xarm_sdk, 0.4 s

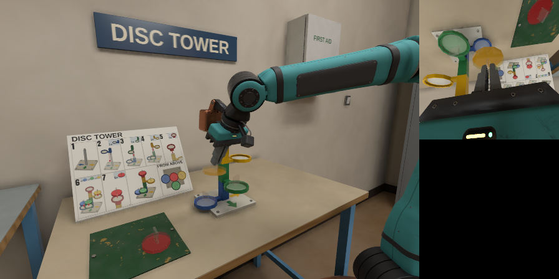R 311 428 199, 44 20 -88, -35 94 4, 5. Camera -235 631 369, 93 -31 -18, -32 -95 -2
arm.set_servo_cartesian([311.0, 427.9, 198.8, 177.5, 28.4, -161.0])
arm.set_gripper_position(41)

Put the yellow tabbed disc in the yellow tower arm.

arm.set_servo_cartesian([349.7, 300.6, 232.9, 177.2, 28.7, -156.9])
arm.set_gripper_position(0)
